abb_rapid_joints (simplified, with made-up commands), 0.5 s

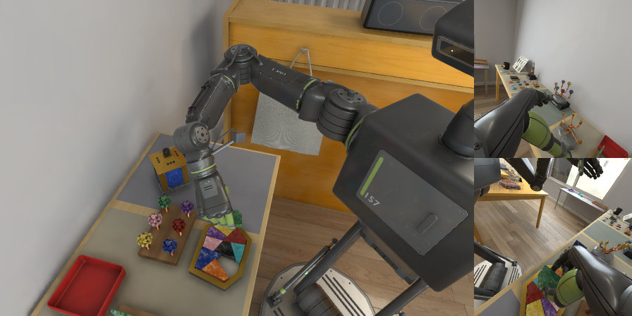R joints 94 79 -102 119 123 -59 -35, 327 -231 147, -28 12 -95, 36 93 1, 19, tips 15 23 124, 15 69 125, 7 45 63, -10 42 56, -22 42 50. L joints 42 38 -17 142 34 -88 92, 462 135 345, 49 -68 -55, -87 -44 -24, 96, tips 15 12 123, 21 -106 124, 4 -106 125, -13 -107 122, -28 -104 102. Torso joints 457. Base. Camera 529 94 755, -38 -58 -72, -85 52 3
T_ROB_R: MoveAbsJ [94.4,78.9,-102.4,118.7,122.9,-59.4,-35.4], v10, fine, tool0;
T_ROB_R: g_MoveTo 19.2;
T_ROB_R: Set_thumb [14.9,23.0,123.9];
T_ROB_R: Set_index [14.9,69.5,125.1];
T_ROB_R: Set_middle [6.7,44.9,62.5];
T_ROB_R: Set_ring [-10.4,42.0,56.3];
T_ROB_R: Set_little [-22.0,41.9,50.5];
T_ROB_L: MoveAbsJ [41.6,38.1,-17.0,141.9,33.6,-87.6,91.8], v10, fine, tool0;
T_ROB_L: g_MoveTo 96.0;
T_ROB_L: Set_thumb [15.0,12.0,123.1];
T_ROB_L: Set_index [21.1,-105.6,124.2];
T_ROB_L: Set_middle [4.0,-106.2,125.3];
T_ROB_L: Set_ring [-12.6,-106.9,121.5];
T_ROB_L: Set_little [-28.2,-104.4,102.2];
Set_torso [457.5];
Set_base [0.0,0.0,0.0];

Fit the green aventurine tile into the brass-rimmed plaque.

T_ROB_R: MoveAbsJ [95.2,76.5,-110.2,124.5,103.2,-39.4,-4.6], v150, fine, tool0;
T_ROB_R: g_MoveTo 4.1;
T_ROB_R: Set_thumb [16.0,36.4,120.9];
T_ROB_R: Set_index [16.8,55.7,121.9];
T_ROB_R: Set_middle [6.7,45.0,62.5];
T_ROB_R: Set_ring [-10.6,42.2,56.2];
T_ROB_R: Set_little [-21.4,41.5,50.6];
T_ROB_L: MoveAbsJ [41.7,38.0,-16.9,141.9,33.6,-87.6,91.8], v10, fine, tool0;
